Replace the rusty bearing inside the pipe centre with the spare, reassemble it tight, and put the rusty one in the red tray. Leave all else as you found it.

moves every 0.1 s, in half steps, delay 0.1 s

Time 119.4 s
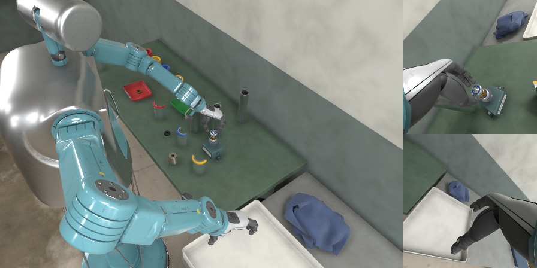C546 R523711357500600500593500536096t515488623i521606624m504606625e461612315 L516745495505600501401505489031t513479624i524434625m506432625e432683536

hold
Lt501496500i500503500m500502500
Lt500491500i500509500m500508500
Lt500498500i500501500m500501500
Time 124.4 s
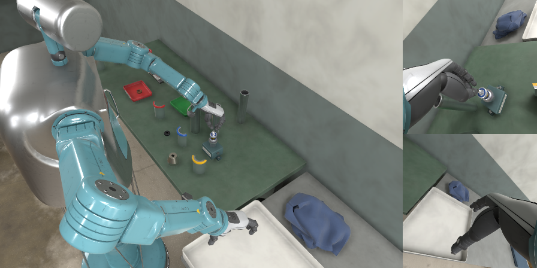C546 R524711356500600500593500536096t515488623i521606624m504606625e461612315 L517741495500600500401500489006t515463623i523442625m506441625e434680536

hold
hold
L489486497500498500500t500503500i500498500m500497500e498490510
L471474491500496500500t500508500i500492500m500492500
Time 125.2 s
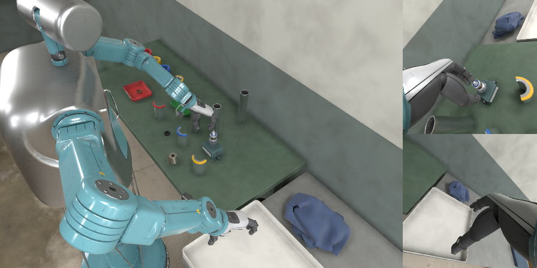C546 R523711356500600500593500536096t515488623i521606624m504606625e461612315 L500739490501600500401501484047t515484624i523422626m506422625e427682541

L404542468501490501500e462532502
L408550469499492501500e461538495
L412558471499492501500m500498500e458542489
L421562474501490501500e461542484
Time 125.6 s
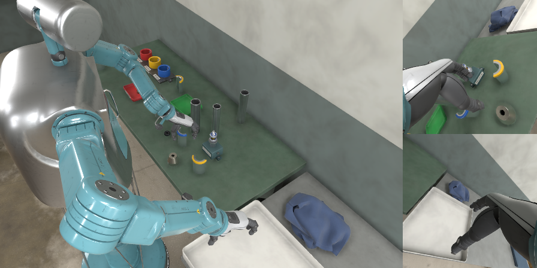C546 R524712356500600500593500536096t515488623i521606624m504606625e461612315 L483748484500600500403500478068t515495624i523412625m506412625e421688541

L442562480501492501500e470536481
L464560487500494500500e478528482
L485546495
L496534498
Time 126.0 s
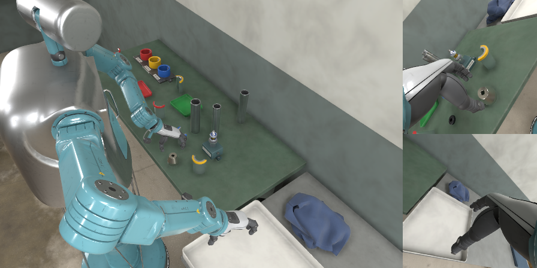C546 R523711356500600500593500536096t515488623i521606624m504606625e461612315 L472761480500600500404500472069t515496624i523412625m506411625e414695537

L500520500
L500510500
hold
hold
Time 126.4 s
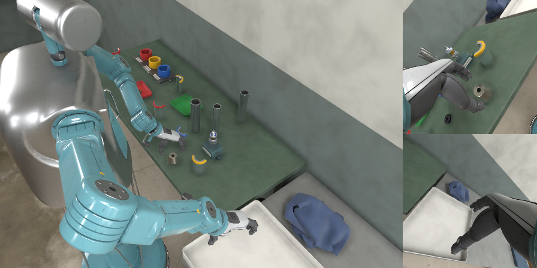C546 R523711356500600500593500536096t515488623i521606624m504606625e461612315 L472764480500600500404500472069t515496624i523412625m506411625e413697536

hold
L503518500
L506536500
L503544500
L500542500
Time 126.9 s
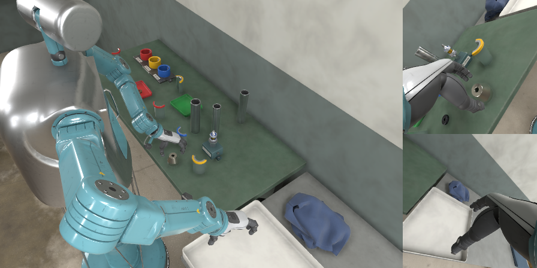C546 R523711356500600500593500536096t515488623i521606624m504606625e461612315 L472768480500600500404500472069t515496624i523412625m506411625e413698534

L500542500
L500540500e502508487
L500528500
L500512500
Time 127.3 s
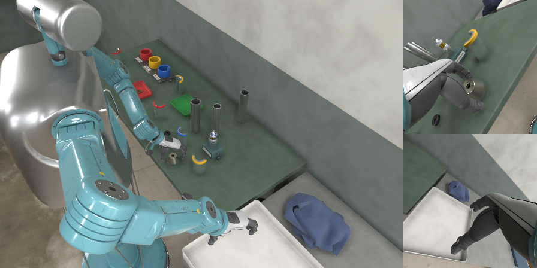C546 R523711356500600500593500536096t515488623i521606624m504606625e461612315 L472777480500600500404500472069t515496624i523412625m506411625e412701531

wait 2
L500500500
hold
Lt500497500i500502500m500503500
L500502500t500495500i500504500m500505500
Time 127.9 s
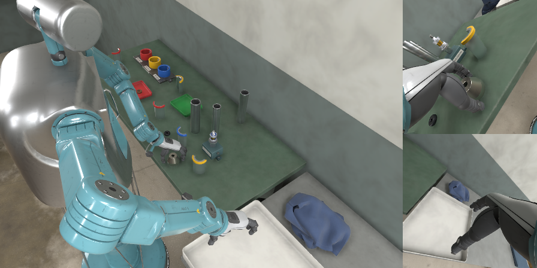C546 R523711356500600500593500536096t515488623i521606624m504606625e461612315 L472779480500600500404500472068t515495624i523412625m506412625e412701531

L500504500i500504500m500505500
L500504500t500495500i500505500m500505500
Lt500496500i500505500m500505500
Lt500496500i500505500m500505500
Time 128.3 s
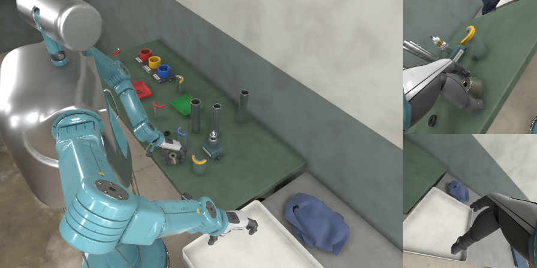C546 R523711356500600500593500536096t515488623i521606624m504606625e461612315 L472779480500600500404500472060t515491624i523417625m506416625e412701530

Lt500495500i500505500m500505500
Li500505500m500505500
Lt501495500i500505500m500505500
Li500501500m500505500
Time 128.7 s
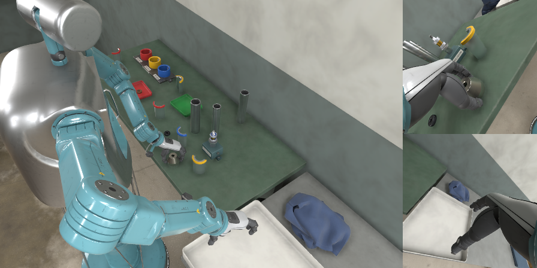C546 R523711356500600500593500536096t515488623i521606624m504606625e461612315 L473779480500600500404500472051t515488624i523422626m506423625e412701530

Lt501494500i500503500m500502500
Lt501480498i499509499m500508498
Lt502468493i499515497m500513496
Lt503465491i499516496m500515495
L500500500t503464491i499519496m499518495
L500484500
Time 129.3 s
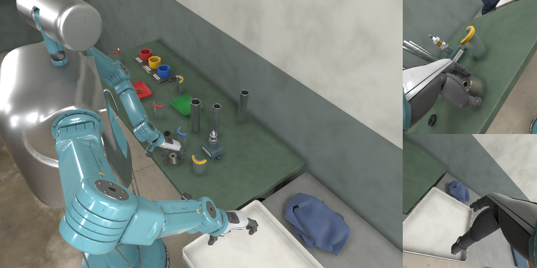C546 R523711356500600500593500536096t515488623i521606624m504606625e461612315 L472779480500600500404500472047t515485624i524423625m507424625e412701530

L501462501i498519496
L510438505500502500500t503465490
L518422505500504500500e517470528
L533414510500506500500e527462530
